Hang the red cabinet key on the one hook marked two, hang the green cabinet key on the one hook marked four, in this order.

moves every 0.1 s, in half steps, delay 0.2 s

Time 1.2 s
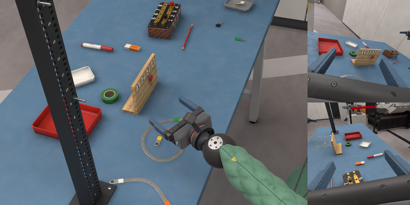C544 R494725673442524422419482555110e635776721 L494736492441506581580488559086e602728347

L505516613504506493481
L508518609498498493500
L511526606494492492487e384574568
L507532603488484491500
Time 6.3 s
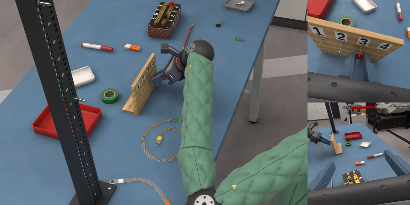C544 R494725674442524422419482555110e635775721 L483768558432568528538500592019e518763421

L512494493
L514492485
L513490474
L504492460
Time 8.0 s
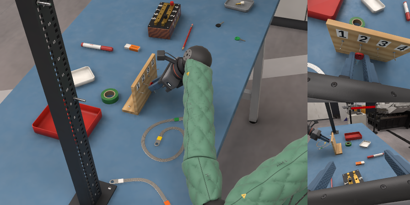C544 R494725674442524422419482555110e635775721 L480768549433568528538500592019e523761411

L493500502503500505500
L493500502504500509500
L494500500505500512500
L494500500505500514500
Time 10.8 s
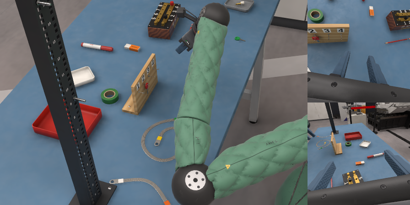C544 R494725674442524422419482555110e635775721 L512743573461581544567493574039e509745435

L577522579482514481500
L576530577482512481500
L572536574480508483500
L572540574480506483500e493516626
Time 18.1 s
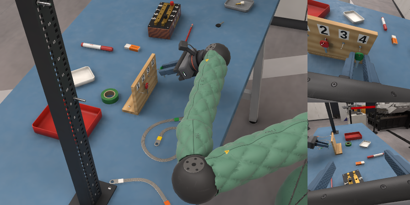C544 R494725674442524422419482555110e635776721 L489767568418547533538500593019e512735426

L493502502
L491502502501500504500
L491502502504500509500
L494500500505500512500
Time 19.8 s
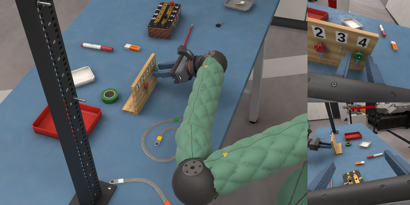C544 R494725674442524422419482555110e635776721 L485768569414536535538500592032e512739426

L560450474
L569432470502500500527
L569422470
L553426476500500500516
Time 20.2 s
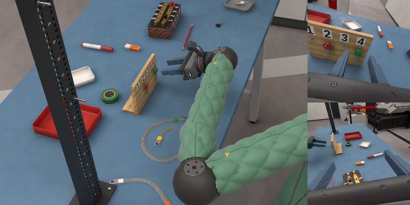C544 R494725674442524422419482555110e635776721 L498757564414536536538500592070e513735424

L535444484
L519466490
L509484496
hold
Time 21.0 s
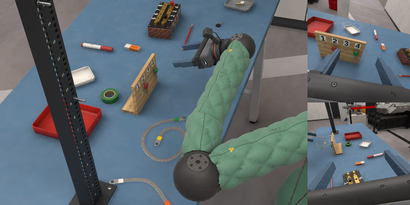C544 R494725674442524422419482555110e635776721 L504747561414536536538500592080e513728423

hold
hold
hold
hold
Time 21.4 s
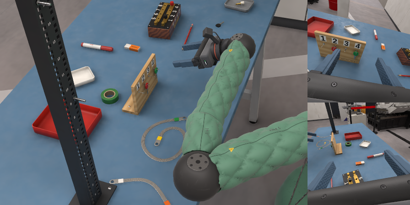C544 R494725674442524422419482555110e635776721 L504747561414536536538500592080e513728423

hold
hold
hold
hold
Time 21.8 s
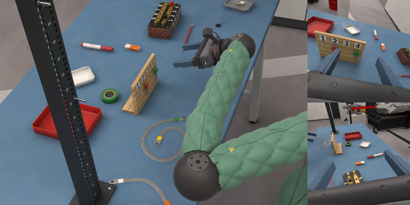C544 R494725674442524422419482555110e635776721 L504747561414536536538500592080e513728423

done
